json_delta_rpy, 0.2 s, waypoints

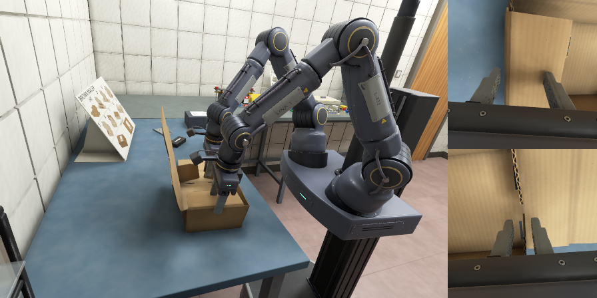R 488 -103 51, 11 0 -99, 3 -100 0, 24. L 500 126 92, 12 -14 -98, 1 -99 14, 60. Base. Camera 637 675 516, -23 -88 -42, -97 20 10

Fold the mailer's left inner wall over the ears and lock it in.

{"right": {"position": {"x": 14.3, "y": -0.6, "z": -9.7}, "rotation": {"roll": -0.3, "pitch": 4.7, "yaw": 0.0}}, "left": {"position": {"x": 0.1, "y": 2.0, "z": -2.4}, "rotation": {"roll": 0.5, "pitch": 0.0, "yaw": 0.1}}, "base": {"forward": 0.1, "left": 0.1, "turn_left": 0.0}}
